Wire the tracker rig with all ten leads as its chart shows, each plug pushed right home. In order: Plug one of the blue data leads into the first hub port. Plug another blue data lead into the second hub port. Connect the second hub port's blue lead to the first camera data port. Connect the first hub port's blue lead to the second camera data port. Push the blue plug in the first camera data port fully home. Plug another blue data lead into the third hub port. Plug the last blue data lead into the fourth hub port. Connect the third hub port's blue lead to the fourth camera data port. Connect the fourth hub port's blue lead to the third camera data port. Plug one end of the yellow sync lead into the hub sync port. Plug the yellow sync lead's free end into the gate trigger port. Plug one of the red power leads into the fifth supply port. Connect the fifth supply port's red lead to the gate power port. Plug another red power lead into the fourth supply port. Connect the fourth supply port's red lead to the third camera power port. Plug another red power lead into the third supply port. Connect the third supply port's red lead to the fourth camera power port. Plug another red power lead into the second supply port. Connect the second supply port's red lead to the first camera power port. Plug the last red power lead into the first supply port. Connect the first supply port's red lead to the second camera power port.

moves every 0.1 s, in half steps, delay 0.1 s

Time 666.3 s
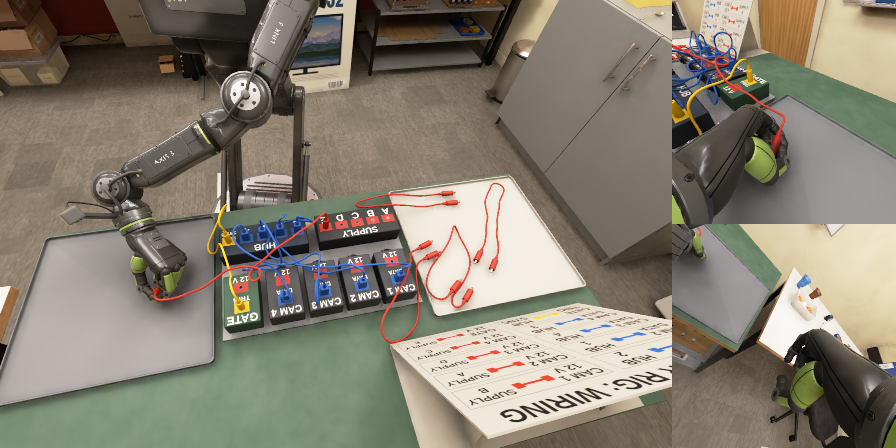C555 R334602361483598498512500401011t517529606i517566608m506544574r490540566l479539560e305545454 L418648306482576437405504531000t516459606i520452608m506455563r490457556l478458551e462591386

L501502502
hold
hold
Lt505480487i504518484r500500501
Lt501497501i500500499m500501505r500501502l501502502
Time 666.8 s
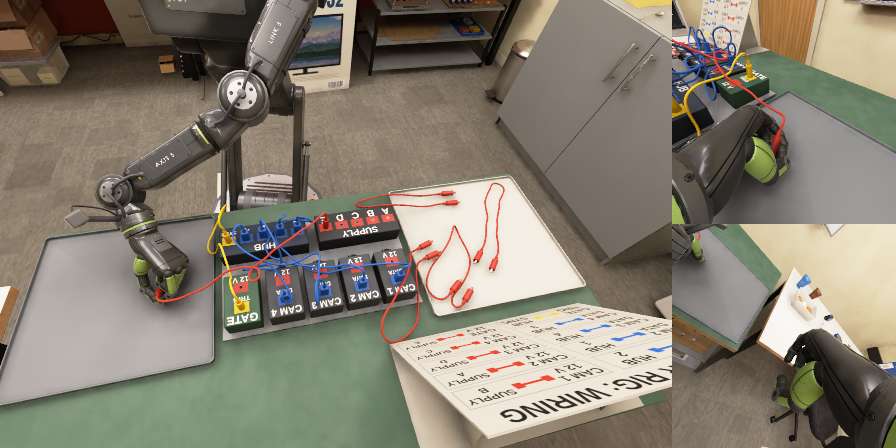C555 R334603361483598498512500401011t517529606i517566608m506544574r490540566l479539560e305545454 L418650306482576437405503531000t516459606i520452608m506455563r490457556l478458551e461591387

Lt498519509i496474508m500502508r500502505l501501505
Lt499531510i495464508m500501509r500502509l501502505
Lt497528507i496467506m500500507r500502507
Lt500517502i499484501m500500505r500501505
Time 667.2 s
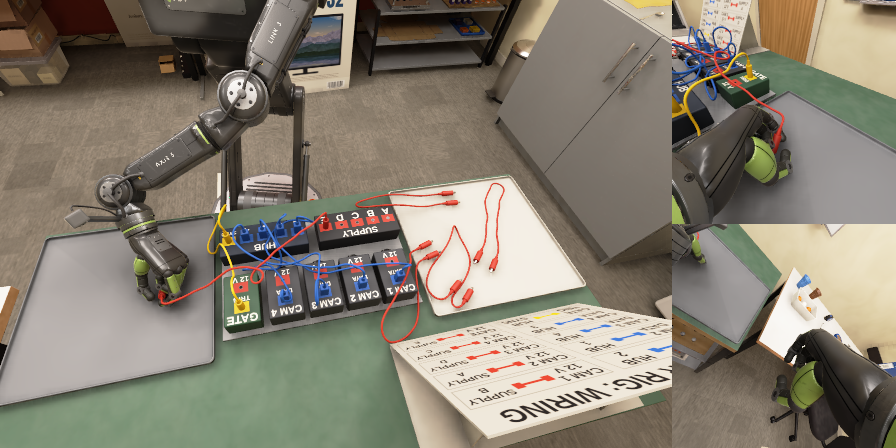C555 R334603361483598498512500401011t517529606i517566608m506544574r490540566l479539560e305545454 L418650306482576437405504531024t515479615i515424616m506456571r490459563l479460556e461591387

Lt500510500i500496500m500500502l500500502
Lt500508500m500500501l500500502
Lt499506500i500501500
Lt498504500l500500502
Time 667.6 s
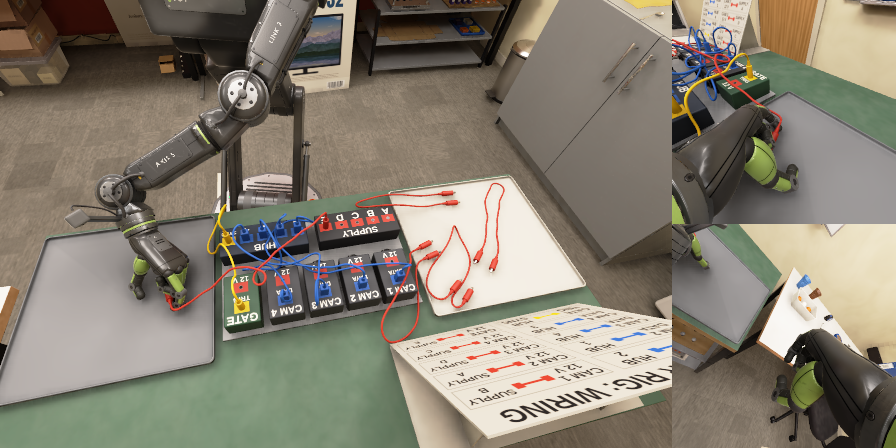C555 R334602361483598498512500401011t517529606i517566608m506544574r490540566l479539560e305545454 L418650306482576437405503531040t515491615i515415616m506456574r490460566l479460558e461591387

Lt499502500
hold
Lt499501500
hold
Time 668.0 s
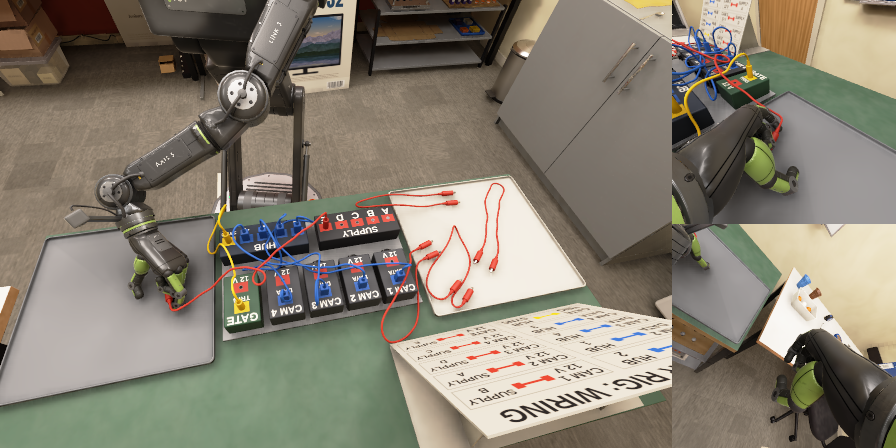C555 R334603361483598498512500401011t517529606i517566608m506544574r490540566l479539560e305545454 L418650306482576437405503531042t515493615i515416616m506456574r490460566l478460560e461591387

hold
L504496507t498500500
L506494510
L510492513
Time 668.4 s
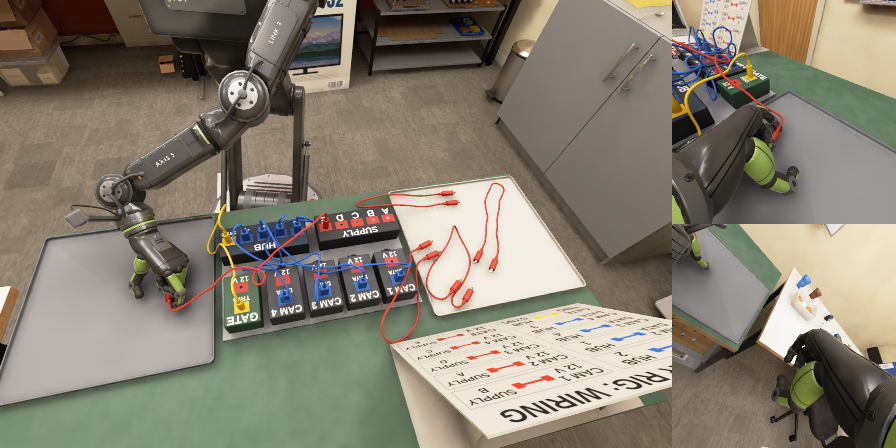C555 R334603361483599498512500401011t517529606i517566608m506544574r490540566l479539560e305545454 L418650307482576437405503531042t514493615i515416616m506456574r490460566l478460560e463592387

L512488516t500499500
L512480519t501499500
L509470515t501499500
L509462511t501499500
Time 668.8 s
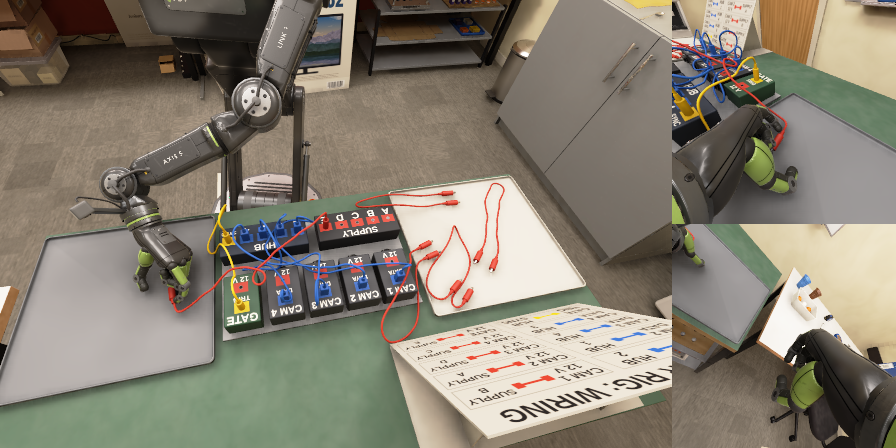C555 R334603361483599498512500401011t517529606i517566608m506544574r490540566l479539560e305545454 L420648310482576437405503531041t514492615i515416616m506456574r490460566l478460560e468594386

L507452507e522486479
L505440504e522472470
L502430503e516470473
L502424503e513468475
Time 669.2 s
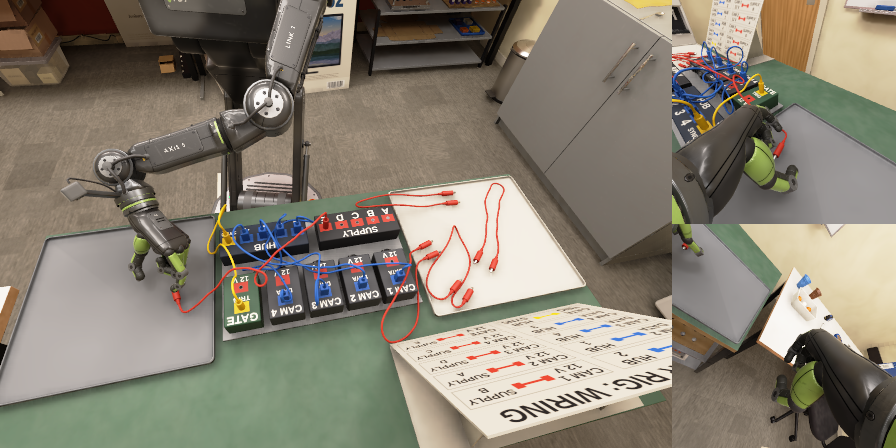C555 R334603361483599498512500401011t517529606i517566608m506544574r490540566l479539560e305545454 L421638311482576437405504531040t515491615i515416616m506456574r490460566l478460560e474592381

L502424503e511460472
L501438502e506464475
L503458501
L503478501l500501500
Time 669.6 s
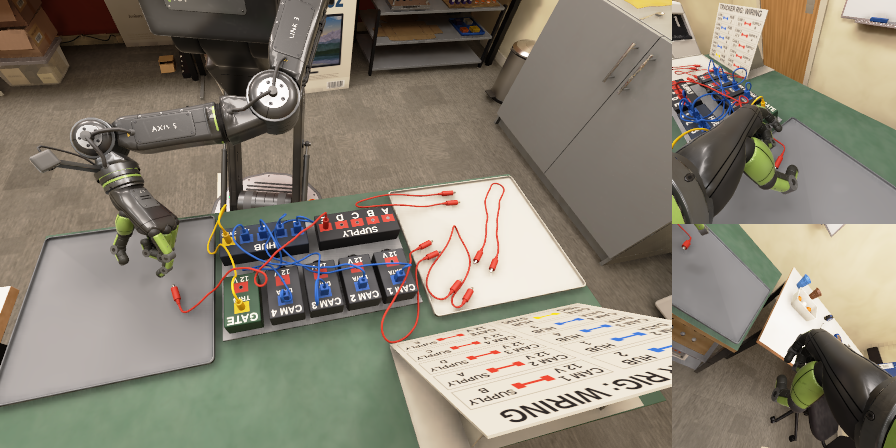C555 R334603361483599498512500401011t517529606i517566608m506544574r490540566l479539560e305545454 L421622312482576437405504532039t515491615i515416616m506456574r490460566l478460560e477584375

hold
hold
hold
B501499503
B503496513
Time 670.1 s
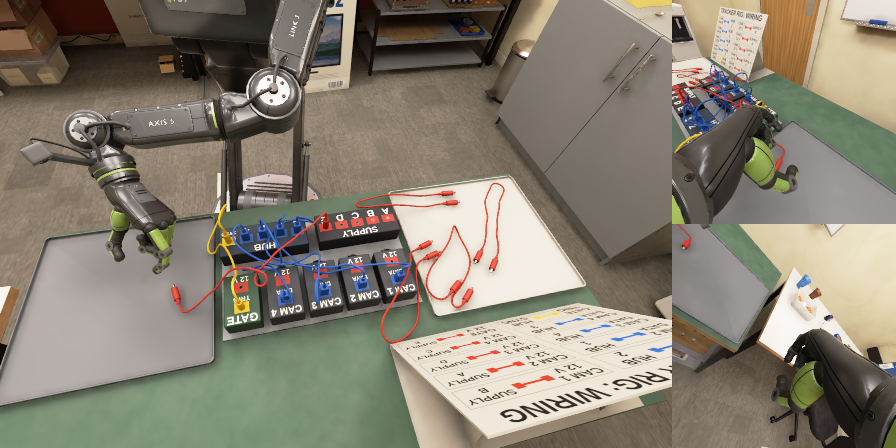C555 R334603361483598498512500401011t517529606i517566608m506544574r490540566l479539560e305545454 L421620312482576437405504531039t515491615i515416616m506456574r490460566l478461560e477583375

B505491528
B508486542
B511482553
B513480562
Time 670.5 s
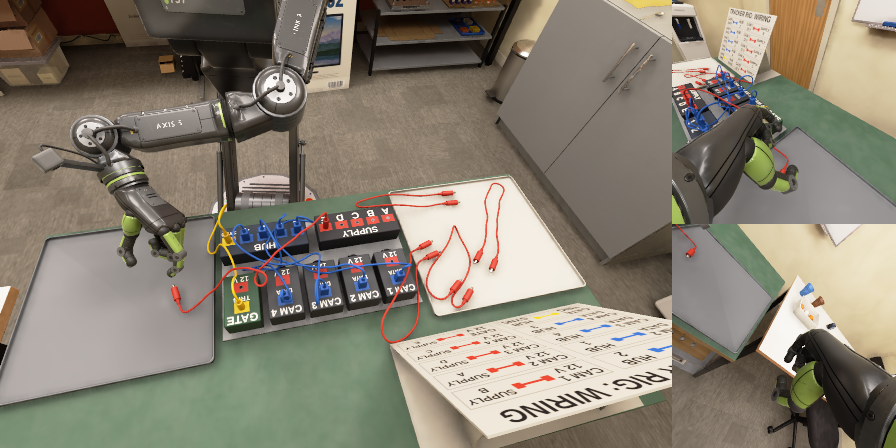C555 R338602351483598496520499402011t517529606i517566608m506544574r490540566l479539560e302545442 L429620309487576436403504524039t515491615i515416616m506456574r490460566l478461560e479583376

B515478568
B515477571
B515477572
B515478569
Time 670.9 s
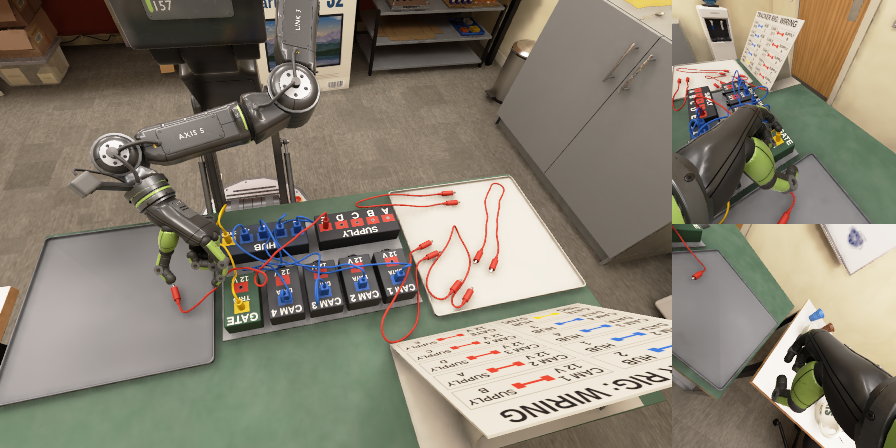C555 R352603327484599493539500408011t517529606i517566608m506544574r490540566l479539560e298545408 L449620303500576435400504504039t515491615i515416616m506456574r490460566l478461560e485583380

B514480563
B511483554
B508486542
L501496506498500501500 B506490529
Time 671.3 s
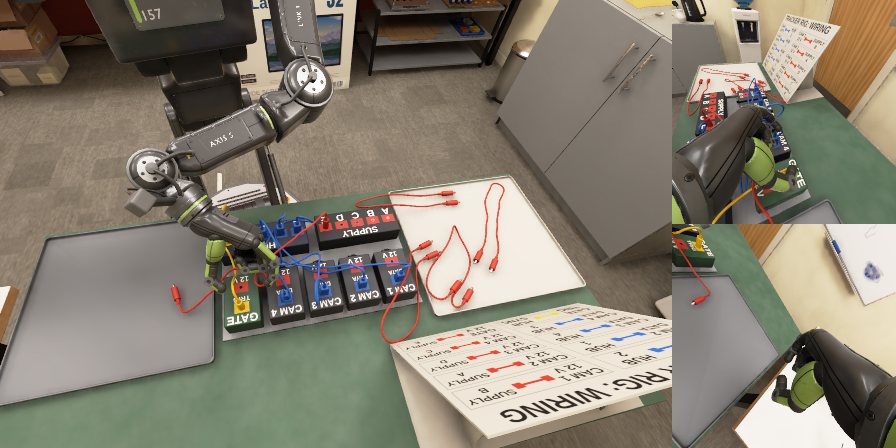C555 R369603306486599490556500417011t517529606i517566608m506544574r490540566l479539560e301545376 L469620302513576436401504485039t515491615i515416616m506456574r490460566l478461560e491583385

B503495515
hold
hold
hold
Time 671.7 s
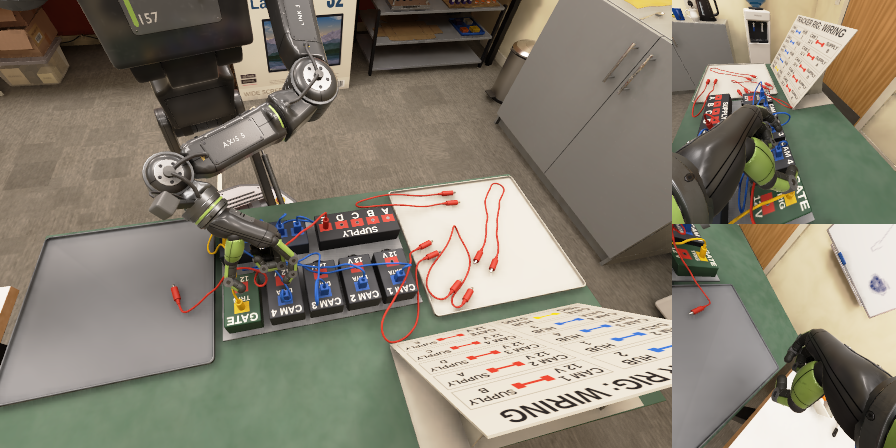C555 R375603301486598489561500421011t517529606i517566608m506544574r490540566l479539560e303545367 L475620303516575436402503479039t515491615i515416616m506456574r490460566l478461560e492584386

hold
hold
L500498500
hold
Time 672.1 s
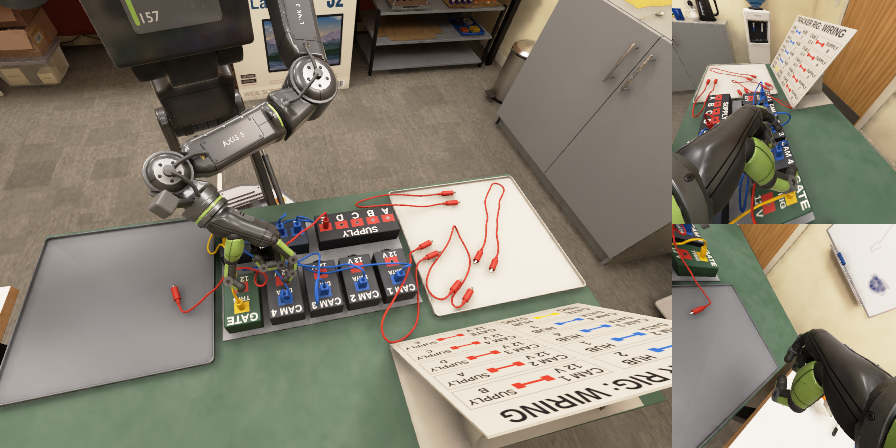C555 R375603301486599489561500421011t517529606i517566608m506544574r490540566l479539560e303545367 L475620303516576436402503479039t515491615i515416616m506456574r490460566l478461560e491584386

hold
hold
R502498503t500498500i500501500 L502498503
R508502505500506500500 L512496512503506501500
R513506506499512503500 L525492522508512502500
